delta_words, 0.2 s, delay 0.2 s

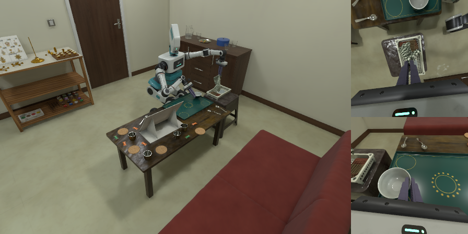R 253 1192 2046, 60 66 -45, -69 16 -70, 7. L 549 983 2214, 0 100 0, -69 0 72, 6. Base. Camera 1245, 1 59 81, 100 -2 0

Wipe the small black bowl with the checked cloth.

R right 12 up 14 near 9 ccw 16 close 7 L right 0 close 1 B500500500
